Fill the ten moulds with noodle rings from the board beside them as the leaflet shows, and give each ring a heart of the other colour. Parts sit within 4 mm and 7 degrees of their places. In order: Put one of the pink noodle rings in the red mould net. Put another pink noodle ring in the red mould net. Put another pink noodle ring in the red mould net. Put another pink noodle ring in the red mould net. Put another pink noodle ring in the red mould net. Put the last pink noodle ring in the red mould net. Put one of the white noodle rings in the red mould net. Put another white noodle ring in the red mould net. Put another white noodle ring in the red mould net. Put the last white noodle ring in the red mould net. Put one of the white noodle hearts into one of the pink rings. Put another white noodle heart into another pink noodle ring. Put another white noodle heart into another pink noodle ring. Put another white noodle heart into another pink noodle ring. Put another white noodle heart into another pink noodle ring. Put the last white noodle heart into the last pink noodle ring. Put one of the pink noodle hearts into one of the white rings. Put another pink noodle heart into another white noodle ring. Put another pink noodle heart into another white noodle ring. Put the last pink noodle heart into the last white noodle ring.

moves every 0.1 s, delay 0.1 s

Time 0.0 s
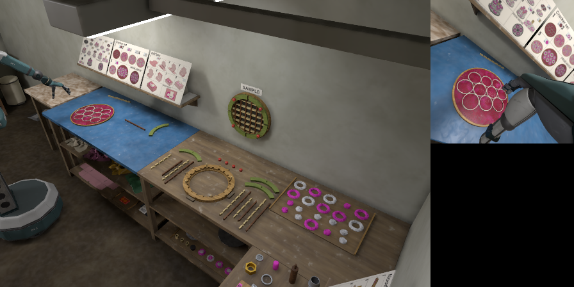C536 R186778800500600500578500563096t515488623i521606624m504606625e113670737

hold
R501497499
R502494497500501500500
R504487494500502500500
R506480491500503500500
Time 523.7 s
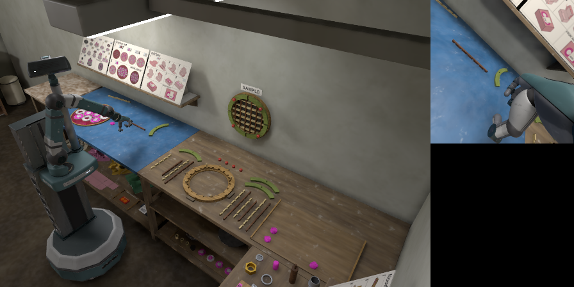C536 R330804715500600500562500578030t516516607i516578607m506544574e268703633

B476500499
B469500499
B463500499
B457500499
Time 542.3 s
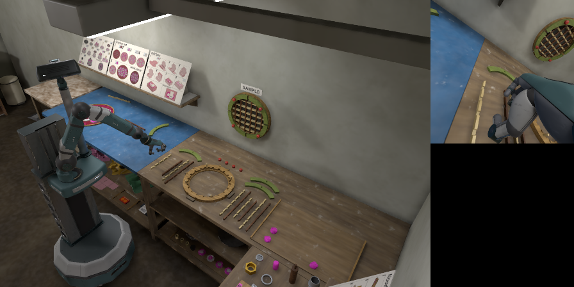C536 R397819661500600500590500544029t516516607i516578608m507543574e314709615

B542500500
B547500500
B552500499
B556500499
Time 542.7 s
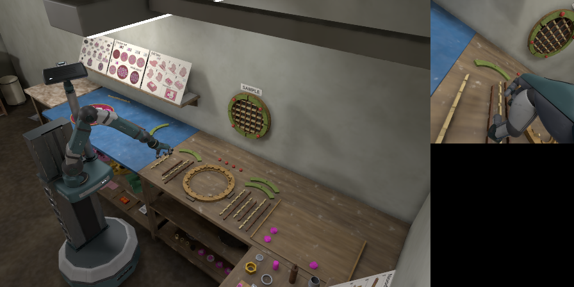C536 R412819650500600500590500544029t516516607i516578608m507543574e330709603

B560500500
B563500500
B566500500
B569500500
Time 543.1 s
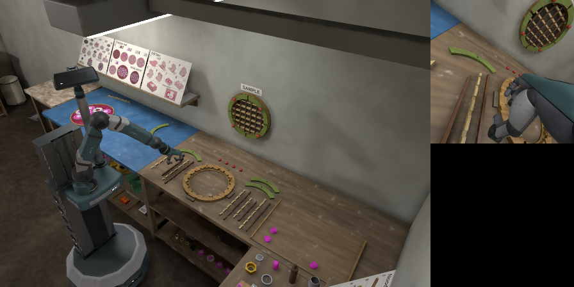C536 R433819634500600500590500544029t516516607i516578608m507543574e351709586

B571500500
B572500500
B573500500
B574500500
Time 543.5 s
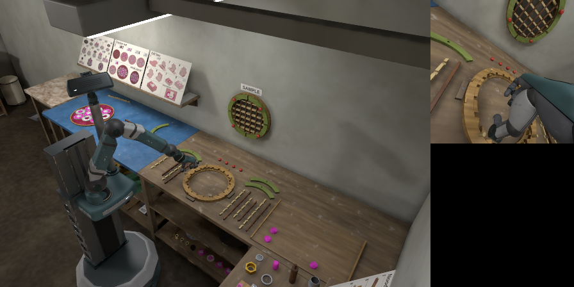C536 R461819613500600500590500544029t516516607i516578608m507543574e376709567

B574500499
B573500499
B572500500
B570500500
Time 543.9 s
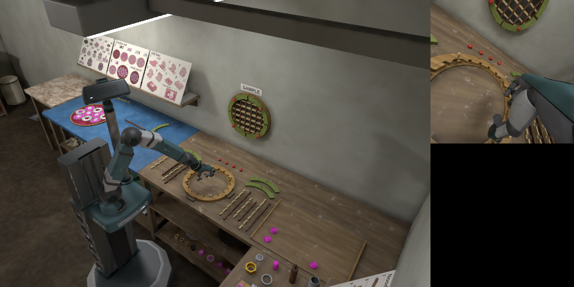C536 R484819596500600500590500544029t516516607i516578608m507543574e402709548

B568500500
B565500500
B562500500
B558500500
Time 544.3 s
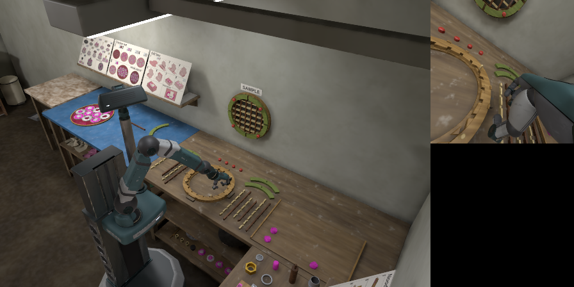C536 R507819578500600500590500544029t516516607i516578608m507543574e424709531

B554500500
B550500500
B545500500
B540500500
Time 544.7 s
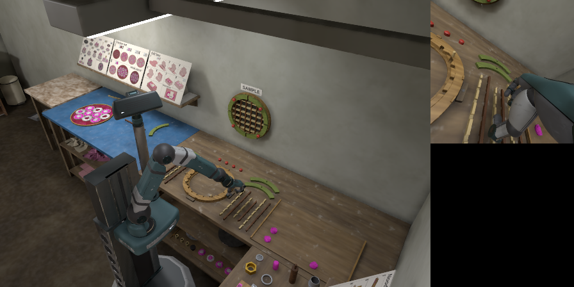C536 R525819564500600500590500544029t516516607i516578608m507543574e442709517

B534500500
B529500500
B523500499
B517500499
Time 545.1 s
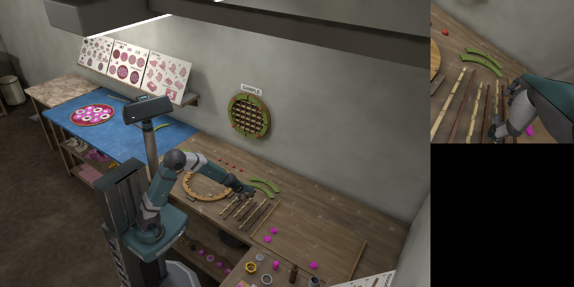C536 R537819554500600500590500544029t516516607i516578608m507543574e452709509

B510500500
B505500501
hold
hold
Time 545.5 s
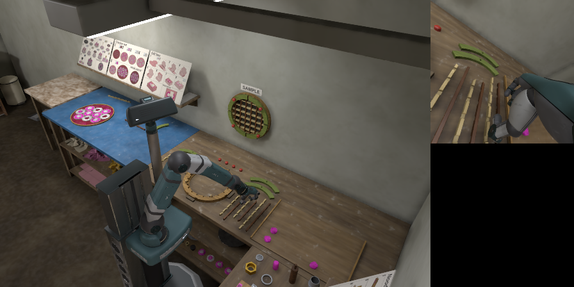C536 R540819553500600500590500544029t516516607i516578608m507543574e455709507

hold
R503500496500501500500
R508501490500503500500
R514502482500505500500
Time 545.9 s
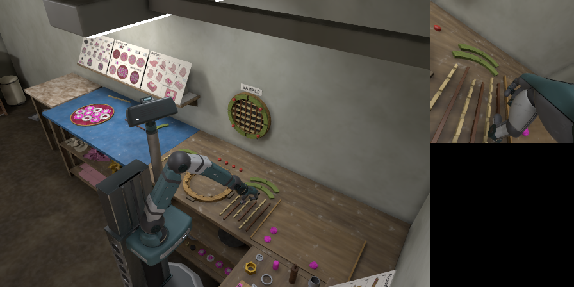C536 R541819552500600500590500543029t516516607i516578608m507543574e455710507

R520503475500506500500
R527504467500508500500
R532504460500509500500
R533505456500510500500
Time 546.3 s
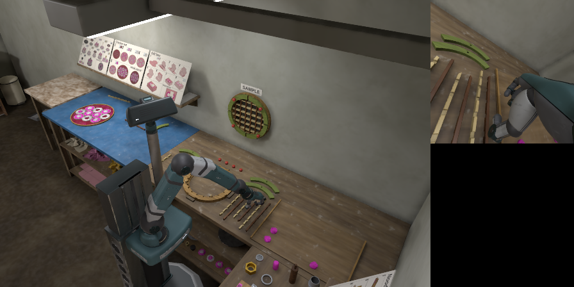C536 R550820540500600500594500533029t516516607i516578608m507543574e461712504

R534505456500510499500
R535505455500509499500
R534504455500509500500
R534504455500509500500
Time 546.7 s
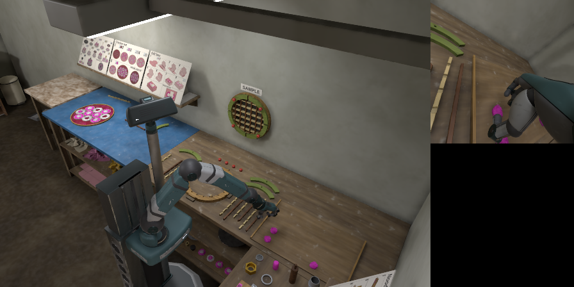C536 R567823520499600500599501517029t516516607i516578608m507543574e470717499

R534505456500508499500
R534505456500508499500
R534504455500508499500
R534504455500507499500
